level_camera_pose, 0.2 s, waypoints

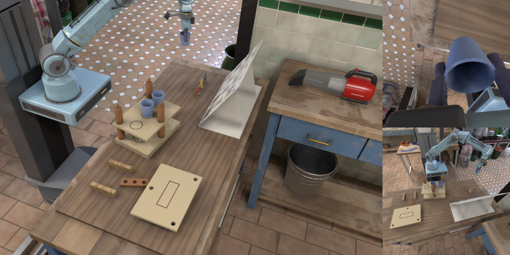R 2 827 1591, 0 100 0, 8 0 -100, 49. Base. Camera 1049, 3 68 73, 100 -4 0
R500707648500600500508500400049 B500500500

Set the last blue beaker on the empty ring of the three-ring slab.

R502695642500600501523500403043
